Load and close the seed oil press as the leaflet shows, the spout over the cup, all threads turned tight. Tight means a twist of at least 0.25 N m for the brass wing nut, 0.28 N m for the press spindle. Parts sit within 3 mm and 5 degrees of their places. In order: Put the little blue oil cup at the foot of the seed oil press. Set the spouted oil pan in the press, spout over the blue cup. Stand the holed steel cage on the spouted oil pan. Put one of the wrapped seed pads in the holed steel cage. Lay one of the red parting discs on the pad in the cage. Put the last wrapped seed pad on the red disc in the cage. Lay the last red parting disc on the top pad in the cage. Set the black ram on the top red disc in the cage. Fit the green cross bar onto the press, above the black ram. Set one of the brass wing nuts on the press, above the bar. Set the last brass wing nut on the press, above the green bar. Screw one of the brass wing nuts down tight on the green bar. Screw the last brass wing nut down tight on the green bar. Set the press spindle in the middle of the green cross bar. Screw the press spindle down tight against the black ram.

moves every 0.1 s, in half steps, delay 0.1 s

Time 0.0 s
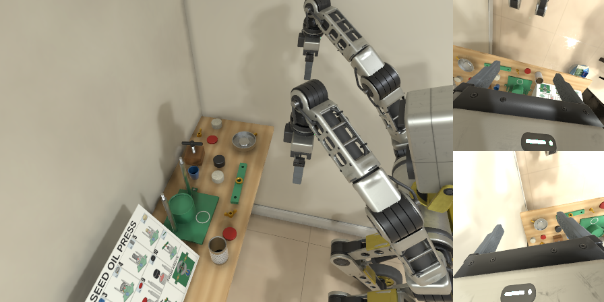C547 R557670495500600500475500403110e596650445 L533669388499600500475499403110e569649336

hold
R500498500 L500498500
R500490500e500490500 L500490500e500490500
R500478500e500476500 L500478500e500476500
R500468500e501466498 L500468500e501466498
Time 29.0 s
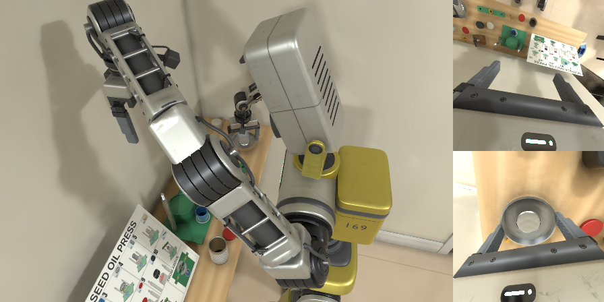C547 R498760500500600500401500483102e557663500 L447617379499600500476499403110e483596327

R500466500
R500472500
R500484500
R500492500
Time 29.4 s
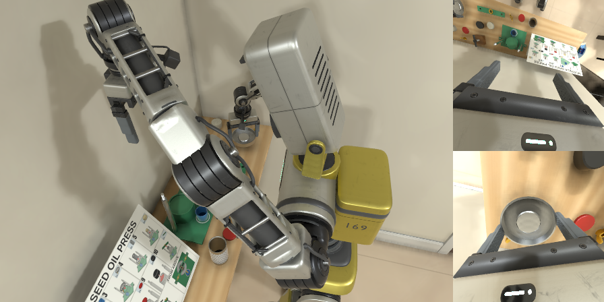C547 R499754500500600500401500483102e560662500 L447617379499600500476499403110e483596327

hold
hold
hold
R487490470500508500500 L508530497500500500472e488504468
R477482439500516500500 L515564496
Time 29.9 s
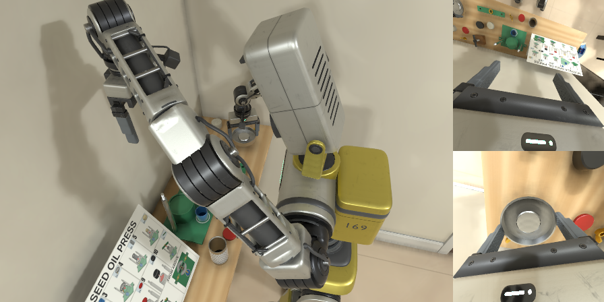C547 R498754500500600500401500483102e561662499 L447617379499600500476499403110e483596327

R468476415500518500500 L518586490503502499500
R466474406500520500500 L522596490
R465472403500522500500 L526600492e476520445
R463472402498524499500 L525602494
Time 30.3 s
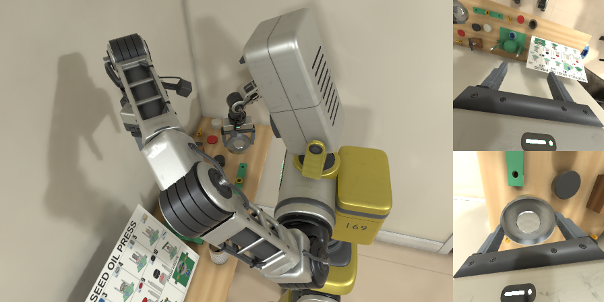C547 R492749483500600501400500497102e554662500 L451635377500600500475500403082e480598314

R463472402500524500500 L523602493
R463472402500524500500 L524602491500502500500e487516476
R465472403499524502500e414492487 L526602492e488514483
R465472403499522502500e409490479 L526602492e484514491
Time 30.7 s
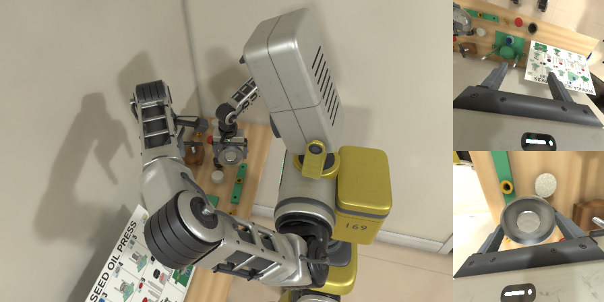C547 R484743461500600501401500515102e538662500 L456657376499600500475500403082e475603306

R465472403498522499500e406492471 L524602491e482516496
R464472400498524499500e405494463 L524602491500502500500e480518504
R463472402500524500500e406494455 L523600493e480518511
R465472403500524500500e409494448 L523600493e477518518
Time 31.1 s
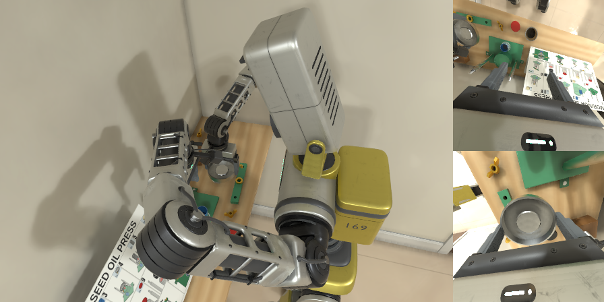C547 R475737439500600500405500532102e517660494 L461680374499600500474500404082e472606305

R463472402499524502500e415494440 L523602493e475520526
R462474404499522502500e420494435 L523602493500502500500e475520535
R453474415498524499500e429494433 L524600491e475522541
R440478433498526499500 L524600491
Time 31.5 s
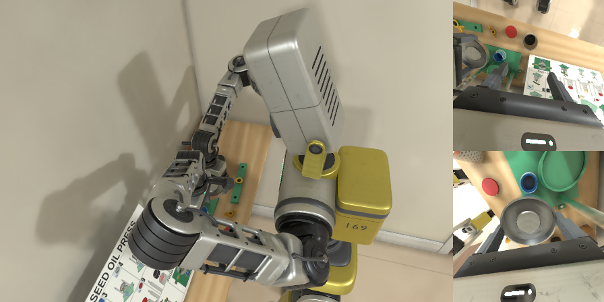C547 R467731418500600501412500548102e498659480 L466703372499600500473500404082e466610311

R421486471500524500500 L523602493501502498500e460552541
R408496504499524502500 L520600494e448578527
R409514522499522502500 L513588495500500500500e451586515
R423534524499518502500 L510570498e463578505
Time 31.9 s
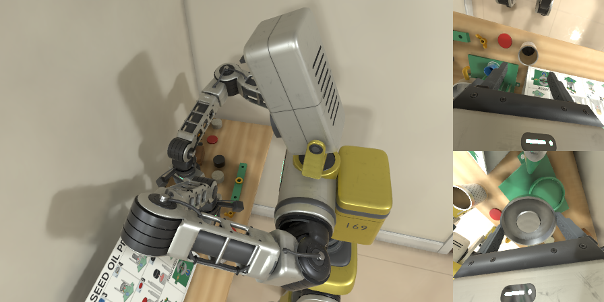C547 R450728410501600500423500564102e488659470 L471726371501600500471500404082e457622320

R453552516502514501500 L504538500e479550502
R481562507502508501500 L500510500
R496540505
R501512503
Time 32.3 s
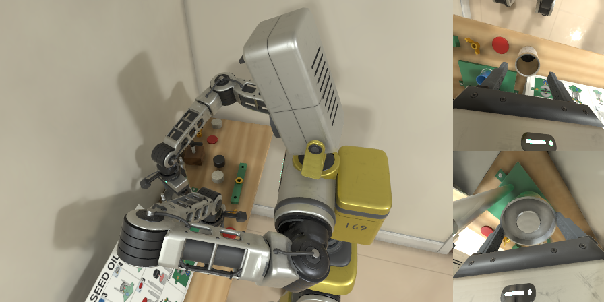C547 R439738413501600500431500572102e485665465 L473736370500600500472500404082e452633320

R500500500
hold
L500502500
R501502503500502500500 L501514503e492522499
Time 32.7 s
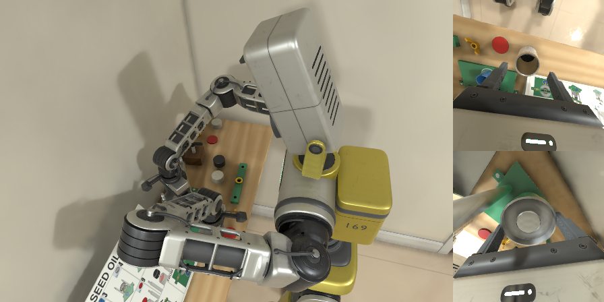C547 R439740414500600500431500572102e485666465 L473736370500600500472500404082e452633320

R501508503 L503528503e486544498
R502514501 L501538503e483556494
R500514500 L499540502e485558493
R500512500 L499536502e489548495
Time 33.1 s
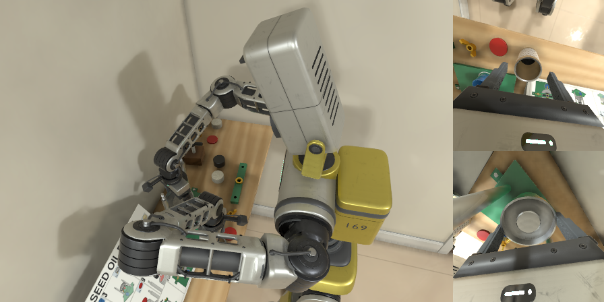C547 R439743414500600500431500573102e485667465 L473742371500600500472500404082e449641320

R502512501 L500528500e493536492
L500516500e496528494
R500502500 L500508500e497520492
Le499510497
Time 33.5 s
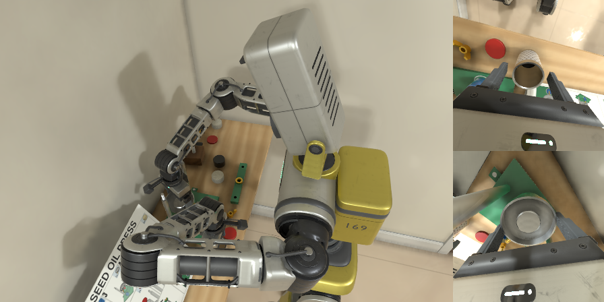C547 R439745414500600500431500573102e485668465 L473747371500600500472500404082e448650318

R500502500
hold
L501500498500500500466
hold
L500500500
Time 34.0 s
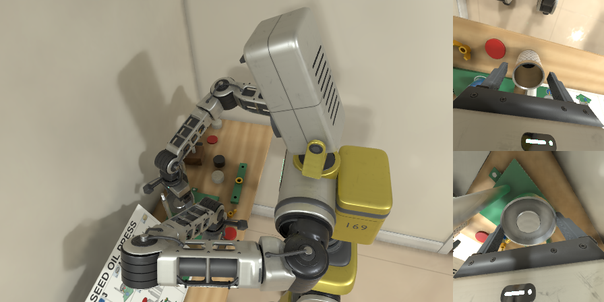C547 R439745414500600500431500573102e485668464 L473748371500600500471500404071e448651318

hold
L500498500
L500492500
L500482500
L499470502
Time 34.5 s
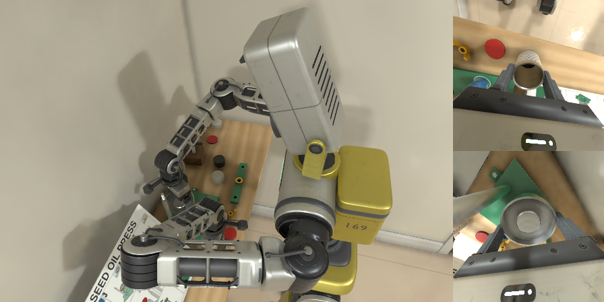C547 R439745414500600500431500573102e485668465 L473747371500600500472500404057e448650318

L499466502
L500472500
L500480500
hold
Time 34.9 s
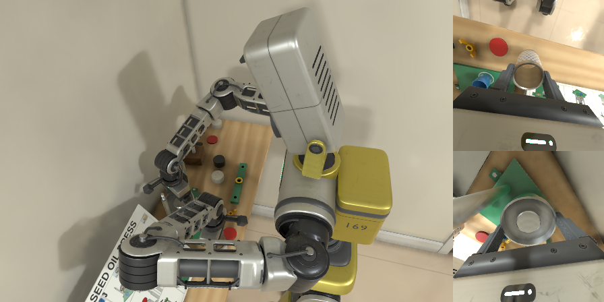C547 R439745414500600500431500573102e485668464 L473741371500600500472500404057e448647316

hold
L500498500
hold
R500502500500502500510
hold
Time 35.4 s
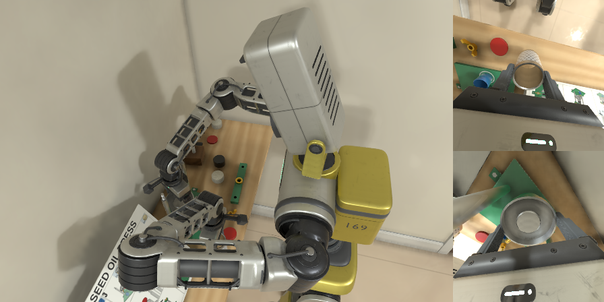C547 R439745414500600500431500573102e485668465 L473740371500600500472500404057e448646316

hold
R500500500
R500494500 L498496504
R500466500 L492484514500496500500
R500432500500498500500 L485470528500490500500
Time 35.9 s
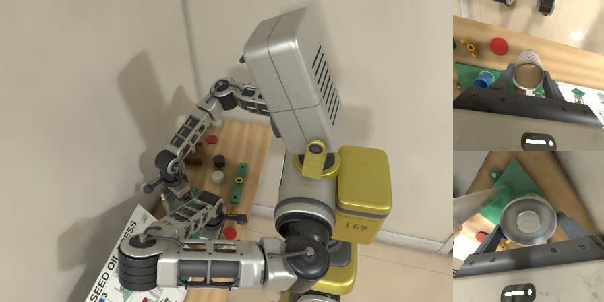C547 R439745414500600500432500573110e485668465 L473740371500600500472500404057e448646316

R502408501 L477456540500486500500
R501400507500498500462 L471448549500482500500
R507422529500496500500 L467448553500482500500
R514454557500494500500 L466450555500482500500
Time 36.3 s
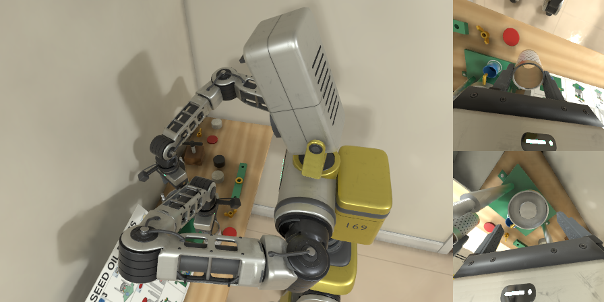C547 R439726414500600500431500572102e487659467 L468731379500600500482500402057e449642319

R520490582500494500500 L463454558502480501500e508482532
R524514598500494500500 L458458558502480501500e508486536
R525526606501494498500 L455466556500480500500e506496540
R526526604501494498500 L450474557500480500500e505502542
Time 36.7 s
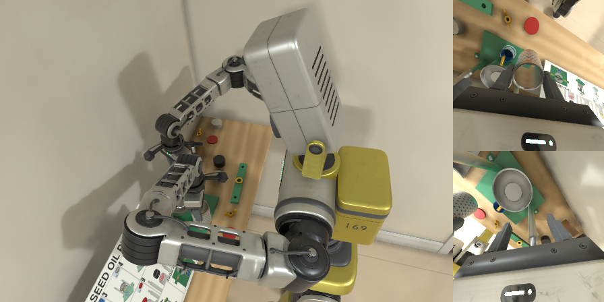C547 R444722431499600500428499569072e497657479 L460722392500600500497500400057e450639326

R526526604500494500500 L446484557499480502500
R525524606500494500500e563506544 L444492556501482503500
R525524606500494500500e559504535 L444502556502482501500
R526526604500494500500e556508532 L446512550500482500500
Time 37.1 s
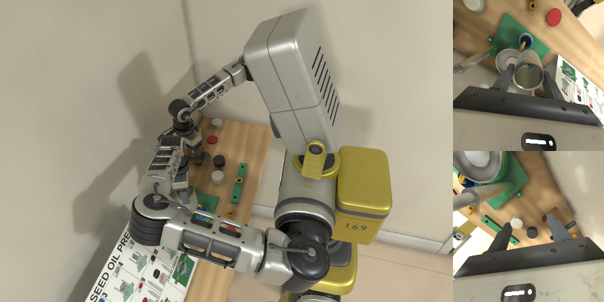C547 R449727455500600500425500566072e511659490 L448718405500600500512500401057e452641336

R526526604500494500500e552508526 L459524536500486500500
R525522606500494500500 L475526522501490503500
R526522604502494501500 L488516508
R526524604502494501500
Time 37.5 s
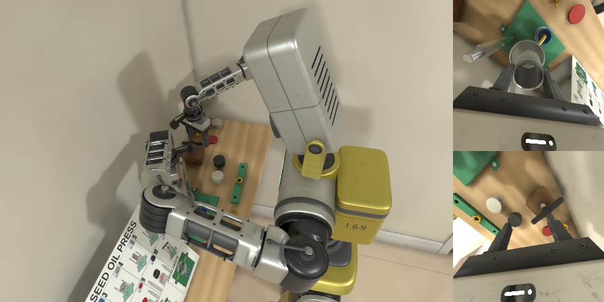C547 R455733478500600499422500562072e523660496 L439722413500600500523500403057e453647345

R526524604501494498500 L500500500500500500500
R524524603500492500500
R525526606500492500500
R525524606500494500500
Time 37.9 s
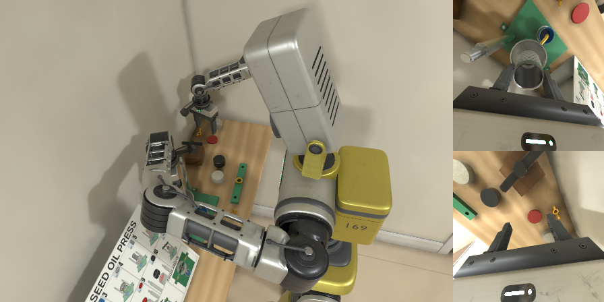C547 R461739501500600500418500558072e530663498 L439723414500600500523500403057e453648346

R524526603502494501500
R524530598502494501500
R518540576502494501500
R511544549
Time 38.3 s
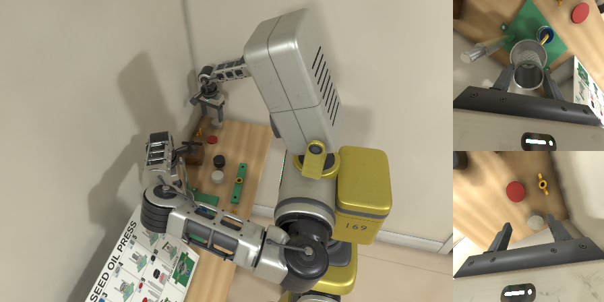C547 R467745524500600500416500554072e530666498 L439723414500600500523500403057e453648346

R505530522
hold
R500500500
hold
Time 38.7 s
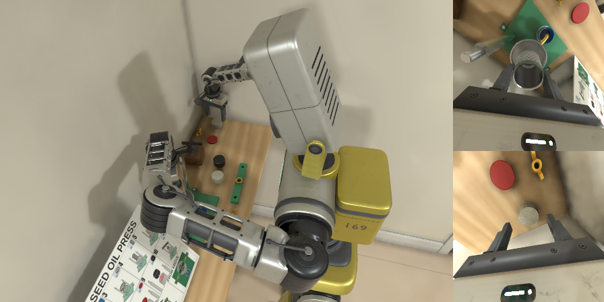C547 R468751530500600500415500553072e527670496 L439723414500600500523500403057e453648346

R500502500
R500510500 L500502500
R500520500 L500506500
R500530500 L500512500
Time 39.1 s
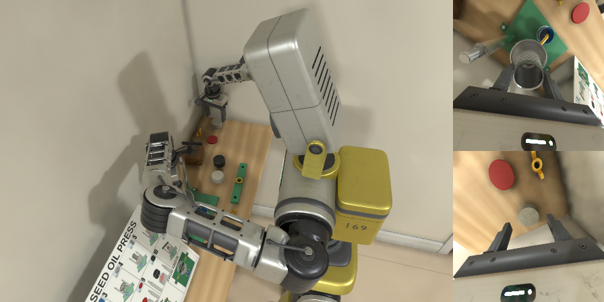C547 R468753531500600500415499553072e526671496 L439724414500600500523500403057e453648346

R500534500 L500514500
R500528500 L502512501
R500520500500498500500 L503510499
R500512500 L501506498
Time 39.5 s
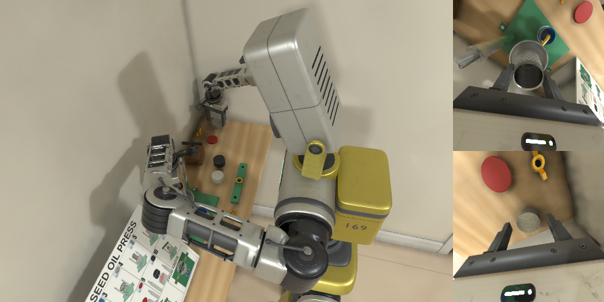C547 R468759531500600500415500553072e524674495 L439727414500600500523500403057e453650346

R498506499
R500502500 L500498500
L500498500
R500500500500500500471
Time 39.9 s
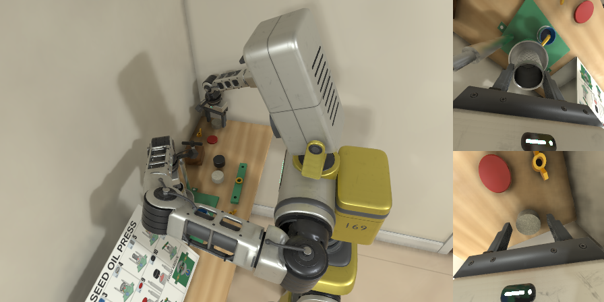C547 R468761531500600500415500552072e523675494 L439728414500600500523500403057e453651346

hold
hold
hold
R500498500
R500490500
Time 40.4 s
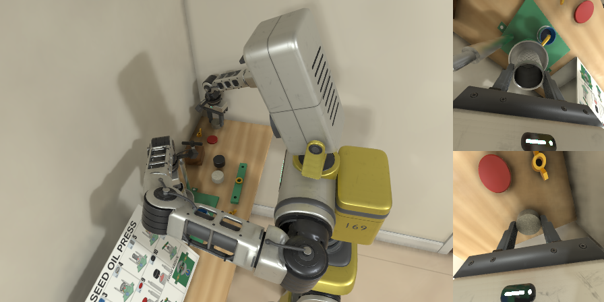C547 R468761531500600500415500552048e523675494 L439728414500600500523500403057e453651346

R502482501
R502474501e506478507
R500468500
R500472500
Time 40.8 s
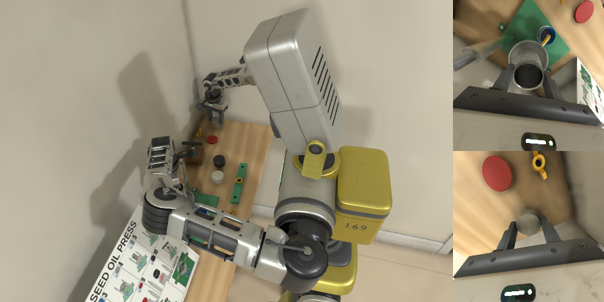C547 R468757531500600500415500552048e524673495 L439728414500600500523500403057e453651346

R503484499
R500492500
hold
hold
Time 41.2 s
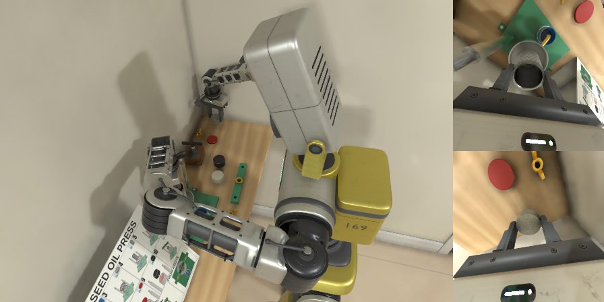C547 R468753531500600500415500552048e525670496 L439728414500600500523500403057e453651346

hold
L500500500500500500515
hold
hold
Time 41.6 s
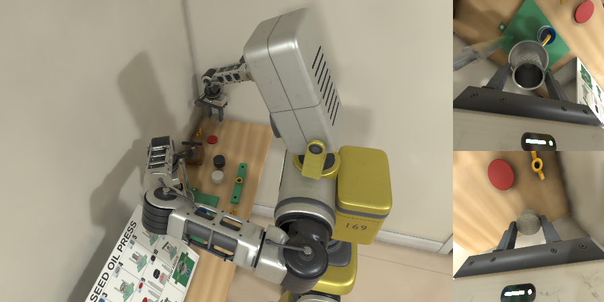C547 R468753531500600500415500552048e525670496 L439728414500600500523500403072e453651346

hold
R501494483500498500500 L500484500
R504484451500492500500 L503454499
R509474423500488500500 L513438495
R509468403500486500500 L533442491e504454482
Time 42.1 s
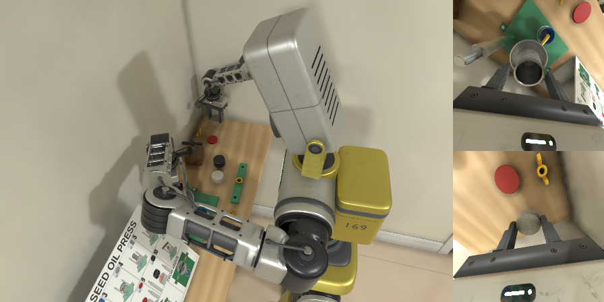C547 R468752526500600500413500550048e529668497 L439723414500600500523500403072e453648345

R508466394498482499500 L556468483e503458479
R509466392498482499500 L576504477e498476479
R510466390498482499500 L585530473e497490483
R510468390498482499500 L586542466e499494488
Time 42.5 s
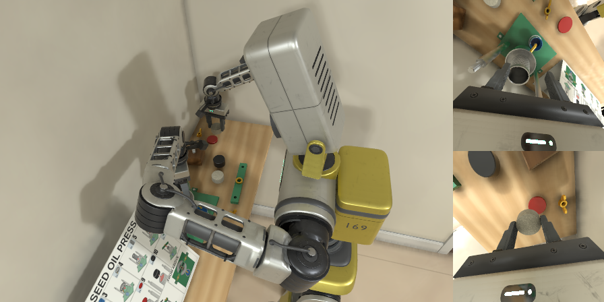C547 R470744503500600501408499539048e538663500 L451717410499600500523500403072e453640341

R509466392498482499500 L583546458e500494491
R509466392500482500500 L579546452
R509466392500482500500 L571552451
R509466392498484499500 L562562451
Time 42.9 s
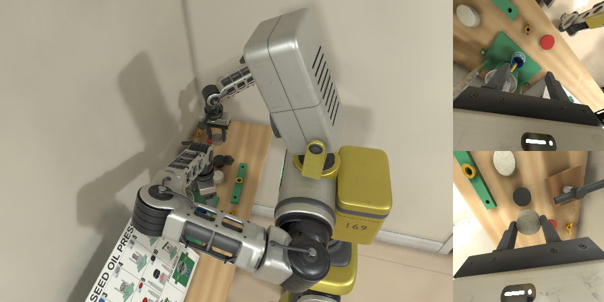C547 R472737479499600501403499526048e539662500 L469726401499600500523500403072e453639338

R507466393498484499500 L549574459
R507468393498482499500 L535588472
R499466394500482500500e434484481 L521590483e497552525
R488464396500480500500e418480472 L510582493e500550524
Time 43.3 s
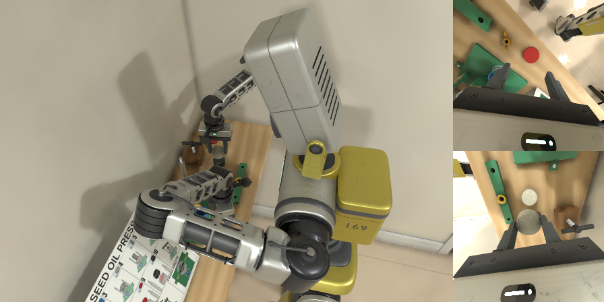C547 R474729455499600500401499513048e530661498 L480743392500600500523500403072e452646341

R470462401498480499500e408482461 L503558497e503538519
R452462408498480499500e406484451 L501526498
R436462418500482500500e409480444
R422464430500482500500 L498498499
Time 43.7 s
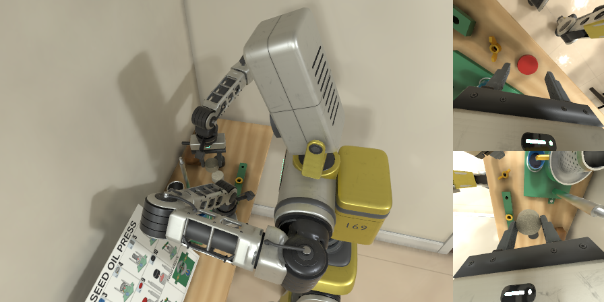C547 R467721434500600500400500498048e511656490 L481756391500600500523500403072e452654344

R412468438500482500500
R408472441499482502500
R417484450499484502500
R438506463499486502500
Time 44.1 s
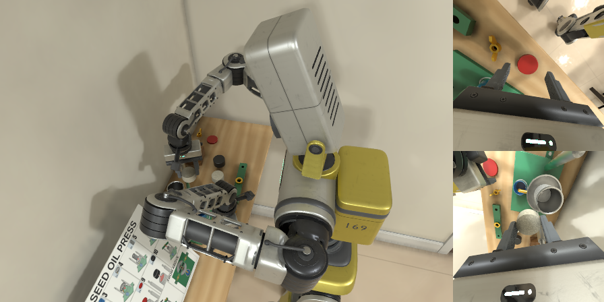C547 R449714419500600500401500484048e493653475 L481756391500600500523500403072e452654344

R462516478499490502500
R484510493
hold
hold
